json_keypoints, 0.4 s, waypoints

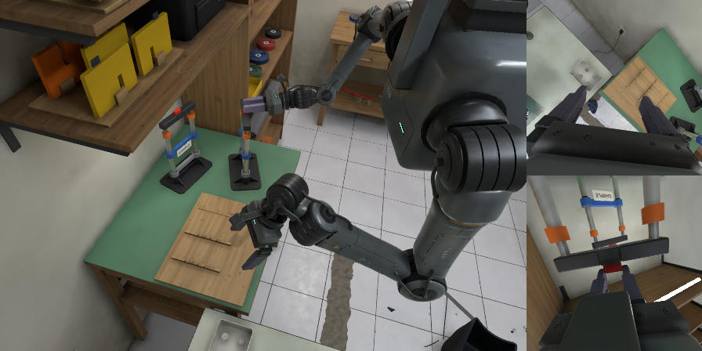R 450 -402 348, 98 17 -13, -17 99 1, 29. L 408 202 372, 42 5 -90, 36 -93 11, 94. Base. Camera 370 645 1088, 0 -69 -73, -100 -5 5
{"right": {"points": [333.0, -422.9, 363.7, 454.4, -426.4, 347.9, 446.1, -378.3, 348.2]}, "left": {"points": [356.7, 195.2, 480.7, 428.2, 148.9, 378.7, 386.9, 254.4, 365.6]}, "base": [0.0, 0.0, 0.000]}

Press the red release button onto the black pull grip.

{"right": {"points": [341.6, -421.0, 380.0, 456.7, -411.2, 345.9, 453.3, -391.5, 345.9]}, "left": {"points": [356.7, 195.1, 480.7, 428.2, 148.9, 378.7, 386.9, 254.3, 365.7]}, "base": [0.0, 0.1, 0.000]}
